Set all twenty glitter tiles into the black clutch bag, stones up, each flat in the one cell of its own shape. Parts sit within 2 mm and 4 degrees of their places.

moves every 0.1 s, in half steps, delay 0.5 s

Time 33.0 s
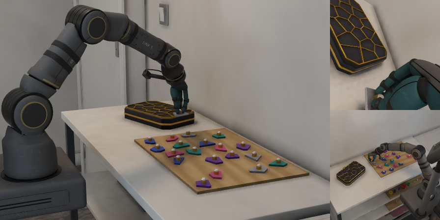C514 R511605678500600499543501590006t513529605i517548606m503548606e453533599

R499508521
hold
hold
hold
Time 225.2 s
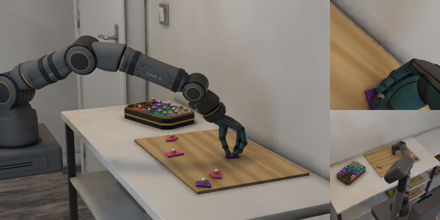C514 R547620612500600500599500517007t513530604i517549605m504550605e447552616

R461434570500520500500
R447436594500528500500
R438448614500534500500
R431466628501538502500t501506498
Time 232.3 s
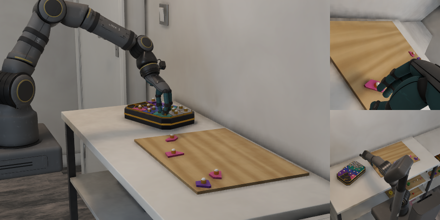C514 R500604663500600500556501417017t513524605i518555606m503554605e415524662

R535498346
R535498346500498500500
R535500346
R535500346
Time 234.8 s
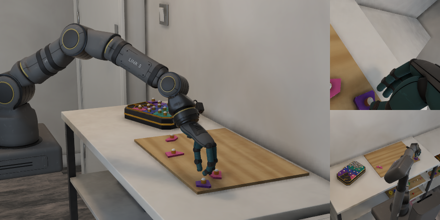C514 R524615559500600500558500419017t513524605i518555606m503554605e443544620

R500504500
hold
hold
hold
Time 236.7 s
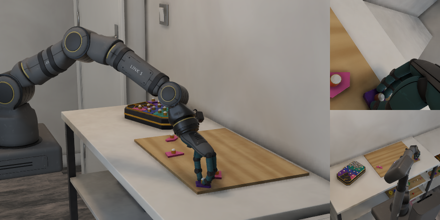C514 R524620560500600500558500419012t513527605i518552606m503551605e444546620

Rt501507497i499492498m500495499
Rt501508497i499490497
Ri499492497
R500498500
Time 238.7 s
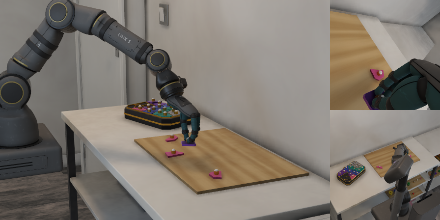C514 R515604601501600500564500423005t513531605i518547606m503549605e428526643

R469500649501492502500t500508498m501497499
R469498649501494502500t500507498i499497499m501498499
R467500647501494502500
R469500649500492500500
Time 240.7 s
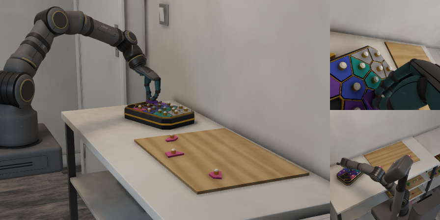C514 R488604723500600500579500438005t512531605i518547605m503550605e413538681

Rt501506498i499497499
R502500499
R502500499m501497499
hold
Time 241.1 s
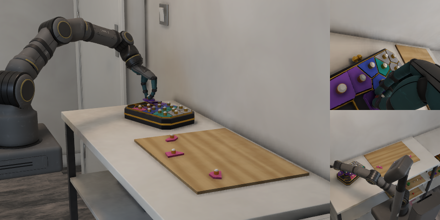C514 R486606732500600500580499440005t512531605i518547605m503550605e414545686

R503508497500504500500
R503516497500508500500
R505520496500510500500
R503520497
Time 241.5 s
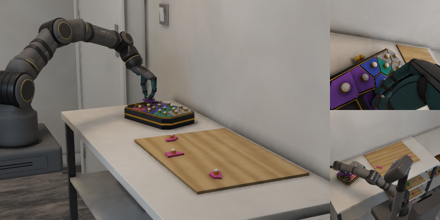C514 R486607733501600500580500440006t512530605i518547606m503549605e414545686

R502518496
R500514497
R500510497
R502506499
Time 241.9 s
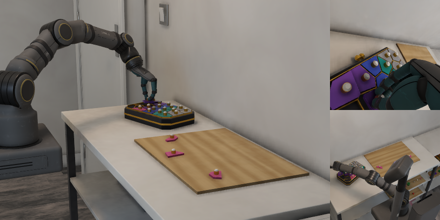C514 R486608733501600500578500438006t512530605i518547606m504550605e414546687

R502504499
hold
hold
hold
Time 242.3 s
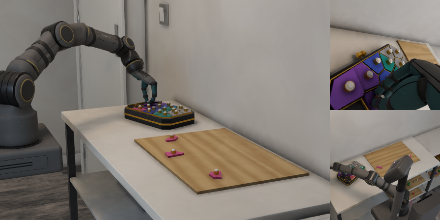C514 R486611732501600500577499436006t512530605i518547606m504550605e415548688

hold
hold
R502498496
hold
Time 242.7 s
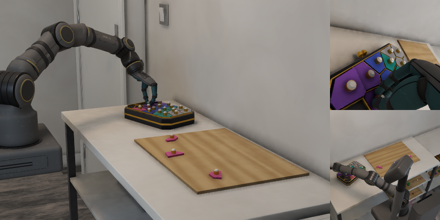C514 R486612732501600500577499436006t512530605i518547606m504550605e415548688

hold
R500498497
hold
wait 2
Rt500503499i500498499m500498499
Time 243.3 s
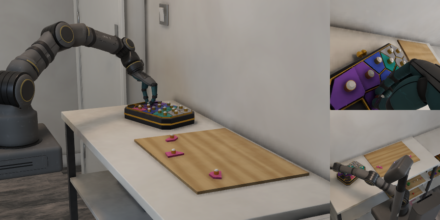C514 R486612732501600500577499436006t512530605i518547606m504550605e415548688

R502496499t499500500i500499500m500499500
Rt500499500i500501500m500501500
Rt500499500i500502500m500502500
Rt500498500i500503500m500503500
R500496497t500497500i500504500m500503500
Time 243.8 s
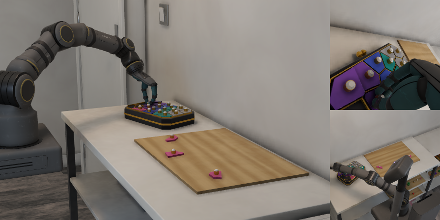C514 R486612732501600500577499436006t512530605i518547605m504550605e415548688

R500484497t501495500i500506500m500505500
R501470494501500502500t501497500m500502500
R506458482i500503500
R512458464501502502500
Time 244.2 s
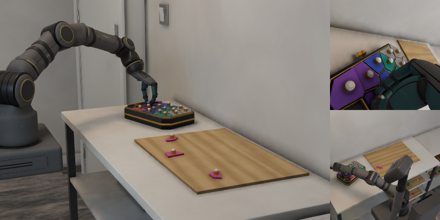C514 R486612732501600500577499436010t512528605i518549605m504552605e415548687

R520470435500504500500
R525484410500506500500
R533494386500506500500
R540498368498508501500
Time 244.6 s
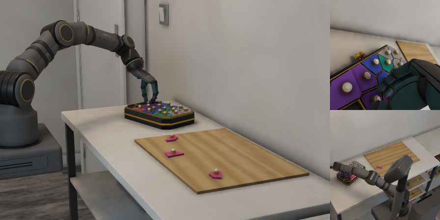C514 R486608732500600500577500436018t513524605i518554605m504555605e415546686

R542498355498508501500
R543500352498510501500
R543500352500510500500
R543500352500510500500
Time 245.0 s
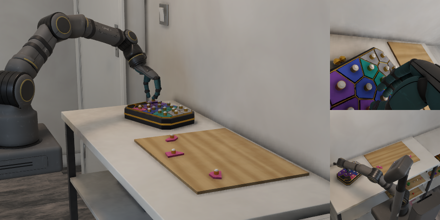C514 R489604721500600501576500435018t513524605i518555605m504555605e414540683

R544498351500508500500
R544498351500508500500
R544500351500508500500
R544500351500510500500
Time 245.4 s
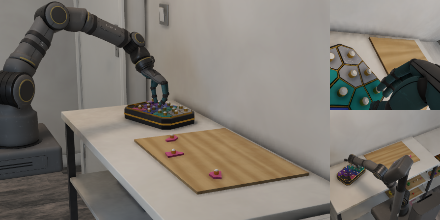C514 R497604696500600500572500431018t513524605i518555605m504555605e414530672

R541500351500510500500
R543498352500510500500
R543498352499508498500
R543498352499508498500
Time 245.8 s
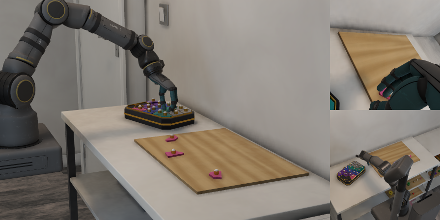C514 R504604671500600501569500427018t513524605i518555605m504555605e416526664

R544500351499508498500
R544500351500508500500
R544500351500508500500
R543500352500508500500
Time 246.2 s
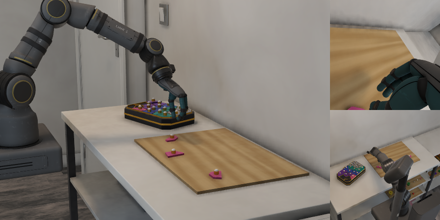C514 R511604647500600501565501424018t513524605i518555605m504555605e421526658

R543500352499508498500
R543502352499510498500
R543516352499510498500
R542530355500508500500
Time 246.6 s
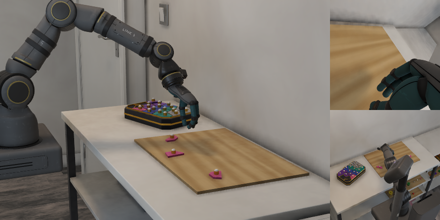C514 R519604623500600501561501421018t513524605i518555605m504555605e428528651

R538540369500506500500
R532542387499506498500
R525536416
R518528442499504498500
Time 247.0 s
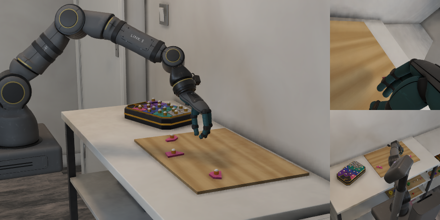C514 R526605599500600500557500418018t513524605i518555605m504555605e438534641

R510516468
hold
R502502496
hold
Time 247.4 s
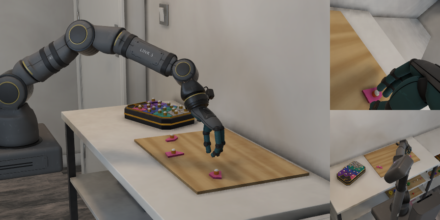C514 R532611579499600500554500416018t513524605i518555605m504555605e446545630

hold
hold
hold
hold
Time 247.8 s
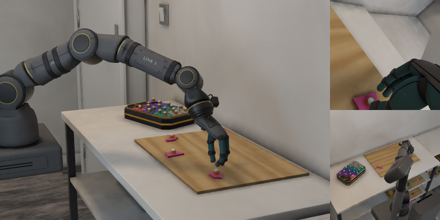C514 R533614575500600500553500415018t513524605i518555605m504555605e447548627

R500500503
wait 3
R500510500
R500522500
R500532500
R500530500
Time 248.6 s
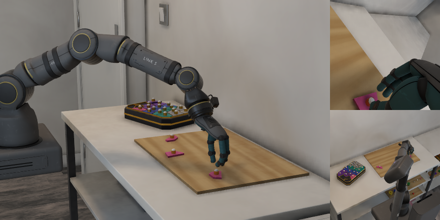C514 R533614575500600500553500415018t513524605i518555605m504555605e447548628

R500524500
R500516500
R500510500
hold
hold
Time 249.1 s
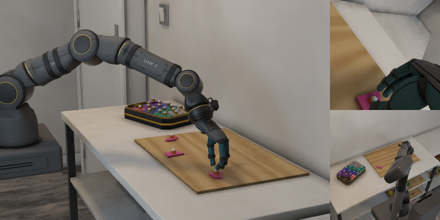C514 R533617575500600500553500415018t513524605i518555605m504555605e448550628

Rt500505500i500497500m500497500
Rt500507500i500494500m500495500
R500500500m500495500
Rt500507500i500494500m500494500
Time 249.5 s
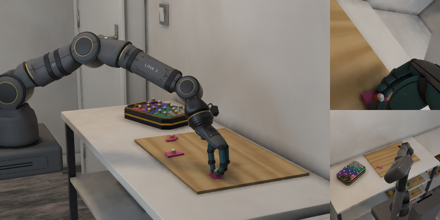C514 R533620575500600500553500415018t513524605i518555605m504555605e449550628

Rt500507499i500499499m500500499
Rt500504499i500497499m500498499
Rt500507497i499495498m500497498
Rt500507497i499493498m500495498
R500500500t501508497
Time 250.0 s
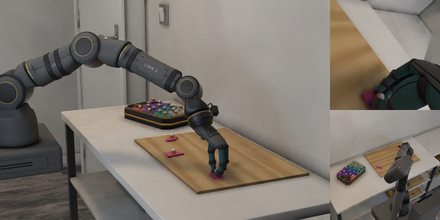C514 R533620575500600500553500415009t513529605i518550606m504551606e449550628

R500490500t500506498i500495499m500497499
R500480503500498500500i500496499
R495462517502492499500
R488450533502482499500
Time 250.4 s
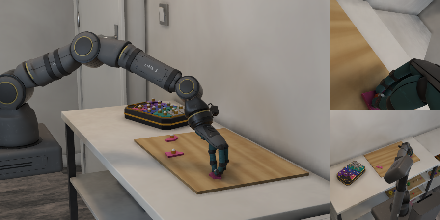C514 R533620575500600500553500415007t513531605i518549606m503551605e449550628

R478436562500466500500
R470434586500450500500
R460444612500436500500
R452458629500426500500t501507498
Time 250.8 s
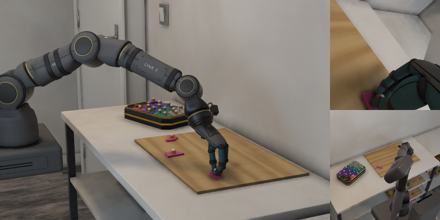C514 R533618575500600500553500415006t513531605i518549606m503550605e448549628

R448476640500420500500t501508498i499495498m501497499
R446488644500416500500
R448496645501416502500
R448498645501416502500
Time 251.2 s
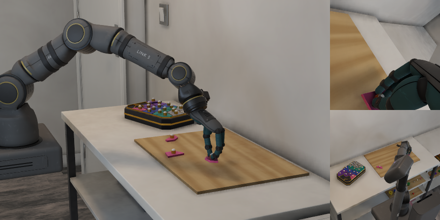C514 R529608585500600500569500428006t513531605i518549606m503550605e438535631

R449498644501416502500
R449498644500416500500
R449498644500416500500
R449498644500416500500
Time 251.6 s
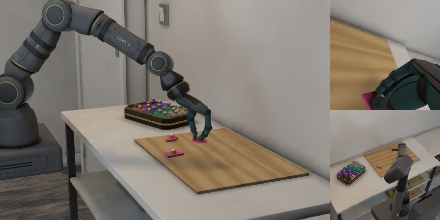C514 R521605608501600500594499465006t513531605i517548605m504550605e425524631

R449498644501416502500
R449498644501416502500
R448498645503416500500e514510479
R448498645503416500500
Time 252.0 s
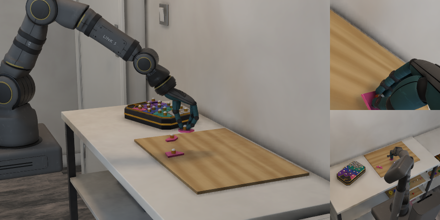C514 R512604631500600499599500511006t513531605i517548605m504550605e417520627

R449498644504416502500
R449498644501416502500
R449498644501418502500
R449498644501418502500
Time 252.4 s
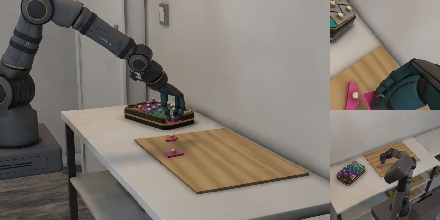C514 R503604655500600499583500555006t513531605i517548605m504550605e416520625

R448498642501418502500t500507498i500497499m500497499
R448500642503418500500
R448500642503416500500
R448500640503418500500i500496499
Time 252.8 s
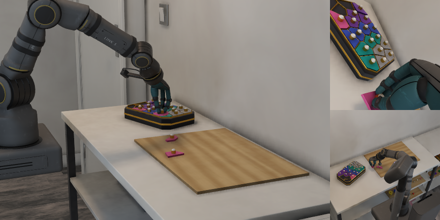C514 R495604678500600499548501587006t513531605i517548605m504550605e423523624

R454502627500426500500t501508498i500495499
R460506610500438500500t501509497
R470510581500454500500
R478514556500468500500
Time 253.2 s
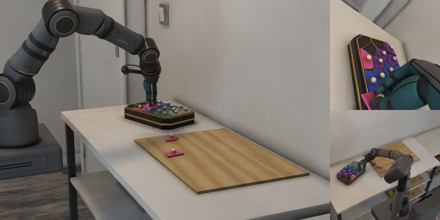C514 R486604702500600500503500600006t513531605i518549605m504550606e434531630

R488512530500482500500m500496498
hold
R500502503502498499500t500505499i499496499m500497499
hold
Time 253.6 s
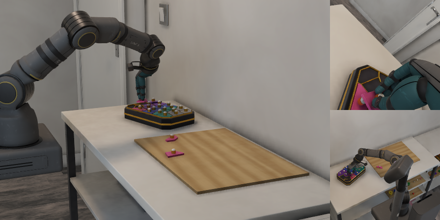C514 R479605723500600500463500593006t513531605i518549606m504550606e443541642

Rt500506498
R500498500
R499502498
R499510496500496500500
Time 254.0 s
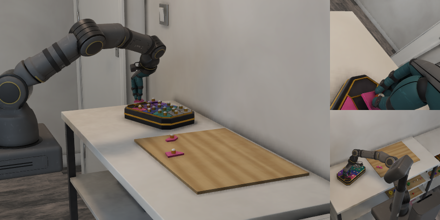C514 R476607728500600499453500588005t513531605i518549606m503550605e444544646

R501518494
R501522494500496500500
R500520497
R500516497
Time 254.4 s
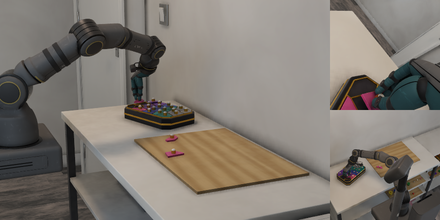C514 R476607728500600500453500588006t513531605i518549606m503550606e444544646

R500512497
R502510499
hold
R500504500
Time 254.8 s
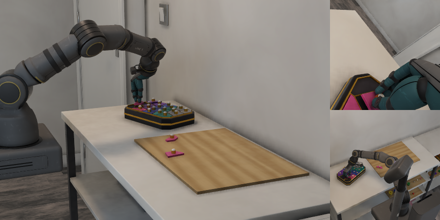C514 R476609728500600500451500587006t513531605i518549606m503550606e445545646

Ri500496498
Ri500497498
hold
Ri500497499
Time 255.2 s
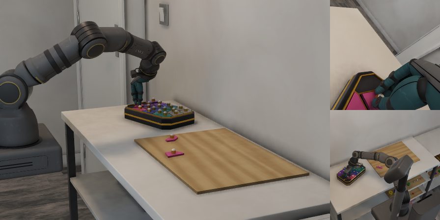C514 R476611728501600500451500587006t513530605i518548606m503550605e446546646

Rt500505498i500498499m500498499
Rt500502500i500499500m500499500
Rt500499500i500501500m500501500
Rt500498500i500501500
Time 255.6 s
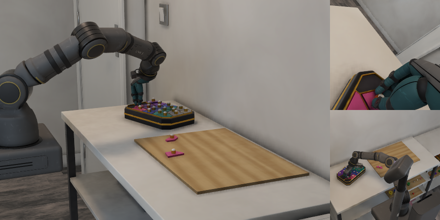C514 R476612728501600500451500587006t513530605i518548605m503550606e446546646

Rt500498500i500502500m500502500
Rt500497500i500503500m500503500
R502494499t500495500i500505500m500505500
R500482497i500503500m500503500
